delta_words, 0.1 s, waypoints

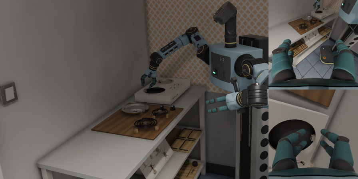R 37 647 2175, -35 91 24, -90 -40 17, 38, tips 19 -27 131, 19 27 131, -19 27 131, -19 -27 131. L 328 471 1209, -31 43 85, 94 2 33, 112, tips 19 66 131, 19 -66 131, -19 -66 131, -19 66 131. Base. Camera 775, -3 30 95, 100 9 0

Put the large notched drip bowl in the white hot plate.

R left 32 down 15 near 68 tipaway 5 ccw 44 tipright 9 close 1t500500500i500500500m500500500r500499500 L right 0 tipaway 0 B500500500
